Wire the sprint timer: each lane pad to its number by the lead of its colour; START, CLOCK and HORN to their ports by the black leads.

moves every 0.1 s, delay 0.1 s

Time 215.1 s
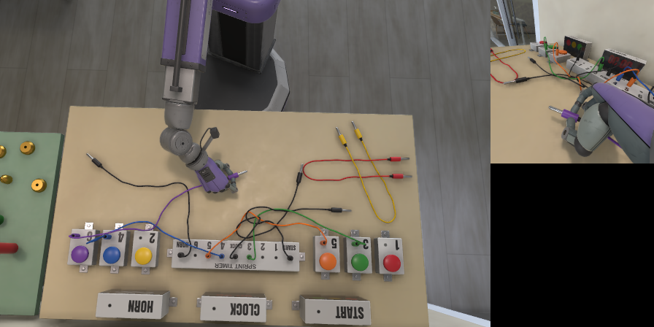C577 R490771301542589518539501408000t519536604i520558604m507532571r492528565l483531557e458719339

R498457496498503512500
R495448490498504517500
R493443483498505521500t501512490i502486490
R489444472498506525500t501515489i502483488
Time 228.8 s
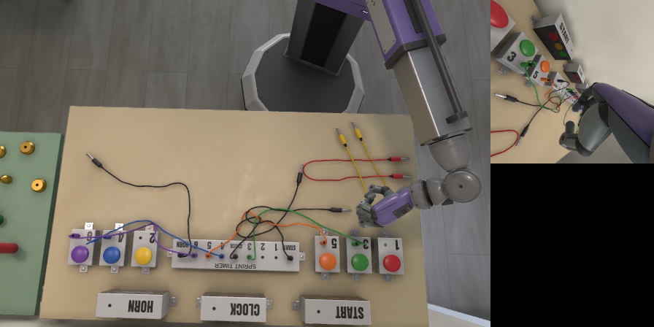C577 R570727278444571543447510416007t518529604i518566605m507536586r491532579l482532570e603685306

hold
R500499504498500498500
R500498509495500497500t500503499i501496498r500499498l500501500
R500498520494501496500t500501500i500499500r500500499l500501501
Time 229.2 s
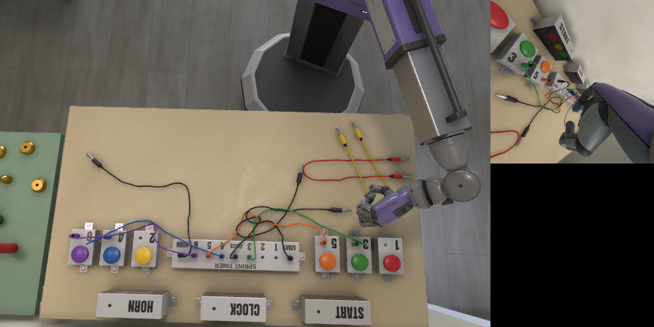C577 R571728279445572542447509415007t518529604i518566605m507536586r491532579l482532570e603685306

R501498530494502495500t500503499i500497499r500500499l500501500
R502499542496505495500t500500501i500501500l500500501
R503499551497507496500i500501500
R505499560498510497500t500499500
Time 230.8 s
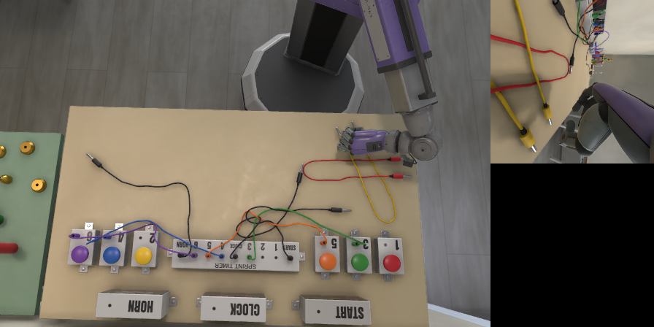C577 R575767334467566567410500456005t518531604i518565605m507536586r491532578l482532570e607720336

R499520500
R499511500500500500500
hold
hold
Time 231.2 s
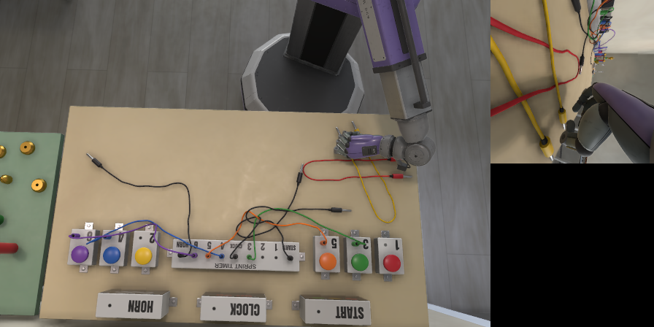C577 R575775334467565568410500457005t518531604i518565605m507536586r491532578l482532570e607728335

R500499501
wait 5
R499502501499502500500
R499505501499504500500
R499507500
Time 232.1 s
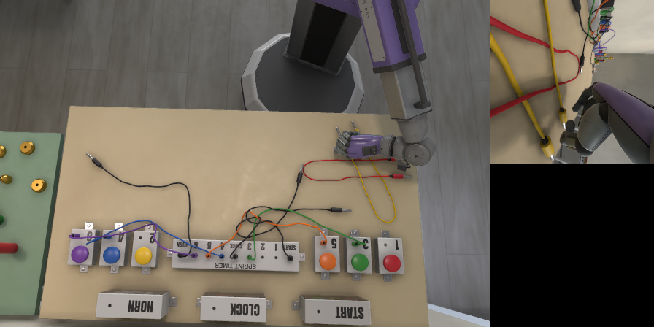C577 R575775334468566568410500457005t518531604i518565605m507536586r491532578l482532570e607728335

R499508500500502500500
R499507500
R499506500
hold
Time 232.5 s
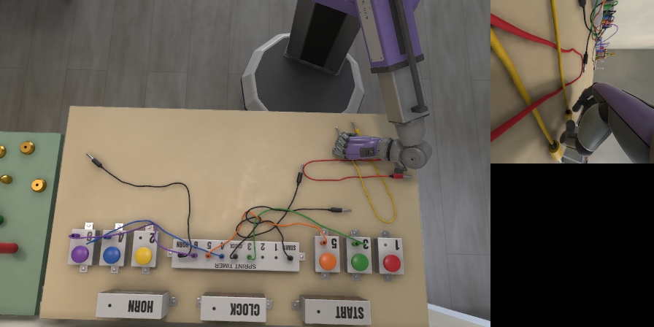C577 R575778334470566569408500461005t518531604i518565605m507536586r491532578l482532570e606731333

R500501501
hold
hold
hold
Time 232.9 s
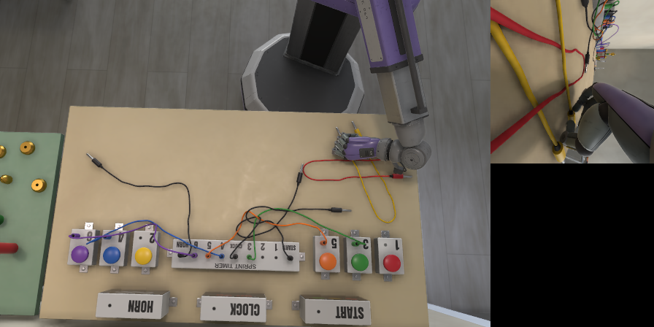C577 R575779334470566569408500460005t518531604i518565605m507536586r491532578l482532570e606732333

R499501500t500503501i500497500
R499502500t500505500i501496499
Ri501495499
Rt500503500i501495499
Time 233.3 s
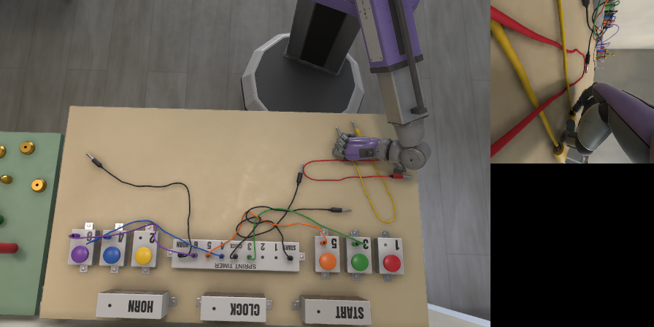C577 R575780334470566569408500460001t518533604i518563605m507536586r491532578l482532570e606732333

R499500501t500502498i500496498
Rt502514491i503486490m500499497r500499496l501500497
Rt503524483i505478482m500498496l502499496
Rt504526480i506477480m500498496r500499496
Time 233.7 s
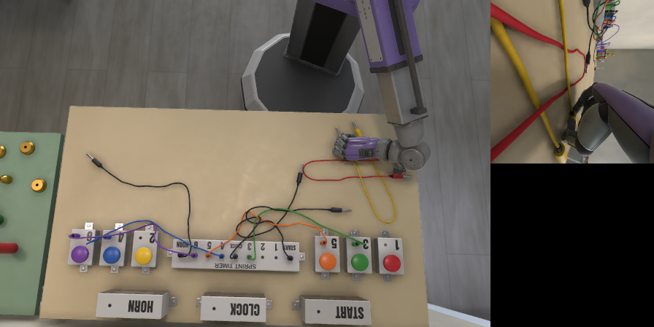C577 R575780334470566569408500460000t518535603i519559603m507536586r491531578l482532570e606733333

Rt504527479i506476480m500498496r500499496l502499496
R500498501t504528478m500498496r500499496l501499496
R500497501t504528477m500499496r500499496l501499496
R499493500i506475478m500499496r500499496l501500496
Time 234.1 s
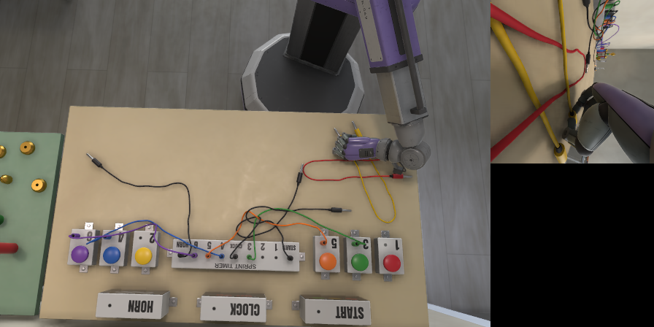C577 R575780334470566569408500460000t518536604i519559603m507533580r491530573l483531564e606732333

R498488499m500499496r500499496l501500497
R497483498m500499496r500499496l501500497
R496480496m500499496r500499496l500500498
R496483496
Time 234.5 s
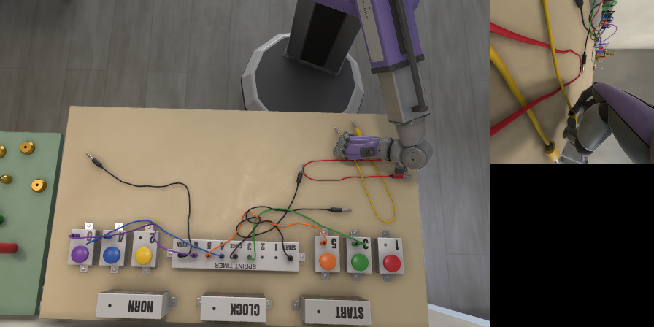C577 R575776333470566569408500460000t518537605i519559603m507532575r492529569l484530559e606729333

R498490498t504527476m500500497r500500496l500501499
hold
hold
Rm500501498r500500497
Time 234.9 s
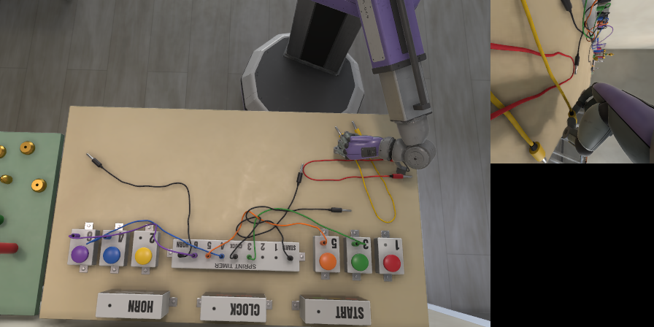C577 R574771332470566569408500461000t518537605i519559603m507532571r492528565l483531557e605725332

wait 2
R498490499497500500500
R497478496494501499500
R496464492490503499500
R494455487487504499500
